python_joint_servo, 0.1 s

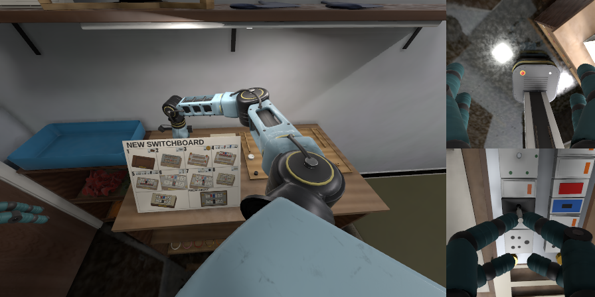R joints 86 53 -98 72 -91 76 -110, 557 -378 106, 4 -3 -100, 64 -77 5, 3, tips 18 -10 129, 19 9 130, -19 14 109, -19 -13 109. L joints 118 30 -114 85 -65 83 -42, 522 142 271, 0 0 -100, 0 -100 0, 112, tips 19 66 131, 19 -66 131, -19 -66 131, -19 66 131. Torso joints 702. Base. Head -54 46. Camera 102 -67 624, 40 -57 -72, -81 -58 0
right.servo_j([1.493, 0.933, -1.719, 1.259, -1.592, 1.324, -1.924])
right.gripper.move(0.003)
right.move_thumb(0.018, -0.010, 0.129)
right.move_index(0.019, 0.009, 0.130)
right.move_middle(-0.019, 0.014, 0.109)
right.move_ring(-0.019, -0.013, 0.109)
left.servo_j([2.056, 0.524, -1.998, 1.478, -1.140, 1.454, -0.732])
left.gripper.move(0.112)
left.move_thumb(0.019, 0.066, 0.131)
left.move_index(0.019, -0.066, 0.131)
left.move_middle(-0.019, -0.066, 0.131)
left.move_ring(-0.019, 0.066, 0.131)
torso.move(0.702)
base.move(0.000, 0.000, 0.000)
head.move(-0.949, 0.799)

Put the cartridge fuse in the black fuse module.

right.servo_j([1.483, 0.931, -1.724, 1.259, -1.602, 1.309, -1.919])
right.gripper.move(0.000)
right.move_thumb(0.018, -0.007, 0.129)
right.move_index(0.019, 0.005, 0.129)
left.servo_j([2.055, 0.523, -1.998, 1.477, -1.140, 1.454, -0.733])
base.move(0.000, 0.000, 0.001)
head.move(-0.946, 0.799)
